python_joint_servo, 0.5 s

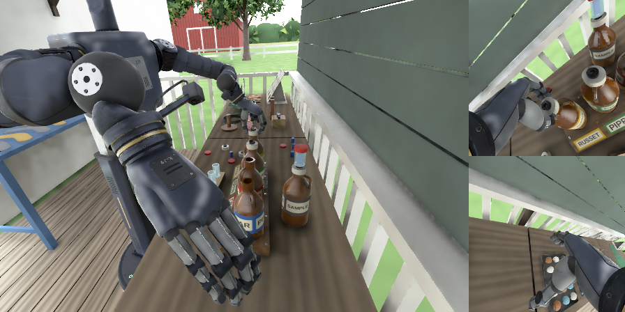R joints 91 65 -90 85 66 -63 44, 631 -441 347, 0 0 -100, 95 -30 0, 96, tips 15 -26 115, 21 120 115, 4 120 116, -13 121 113, -28 116 93. L joints 54 55 -71 128 31 -88 82, 473 212 233, 0 0 -100, -97 -23 0, 35, tips 15 -23 124, 24 -73 125, 6 -73 125, -10 -40 63, -21 -39 57. Torso joints 782. Base. Camera 753 -597 583, -37 80 -48, 92 39 -6
right.servo_j([1.596, 1.130, -1.577, 1.491, 1.148, -1.092, 0.772])
right.gripper.move(0.096)
right.move_thumb(0.015, -0.026, 0.115)
right.move_index(0.021, 0.120, 0.115)
right.move_middle(0.004, 0.120, 0.116)
right.move_ring(-0.013, 0.121, 0.113)
right.move_little(-0.028, 0.116, 0.093)
left.servo_j([0.949, 0.961, -1.245, 2.238, 0.537, -1.539, 1.430])
left.gripper.move(0.035)
left.move_thumb(0.015, -0.023, 0.124)
left.move_index(0.024, -0.073, 0.125)
left.move_middle(0.006, -0.073, 0.125)
left.move_ring(-0.010, -0.040, 0.063)
left.move_little(-0.021, -0.039, 0.057)
torso.move(0.782)
base.move(0.000, 0.000, 0.000)

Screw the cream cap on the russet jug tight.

right.servo_j([1.596, 1.130, -1.576, 1.491, 1.150, -1.092, 0.771])
right.move_little(-0.028, 0.117, 0.093)
left.servo_j([1.023, 1.161, -1.300, 2.149, 0.935, -0.924, 0.561])
left.gripper.move(0.019)
left.move_thumb(0.019, -0.060, 0.110)
left.move_index(0.022, -0.051, 0.119)
left.move_middle(0.005, -0.051, 0.117)
left.move_ring(-0.010, -0.040, 0.058)
left.move_little(-0.021, -0.039, 0.053)
